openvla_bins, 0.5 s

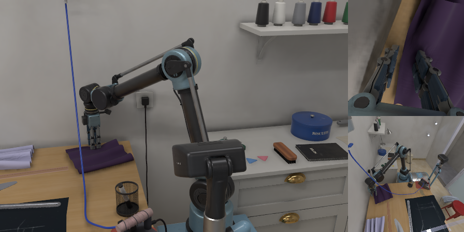R -380 127 1836, -2 92 40, 43 37 -82, 36. Camera 1636, 1 -93 -37

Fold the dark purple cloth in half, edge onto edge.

128 128 128 128 128 128 0
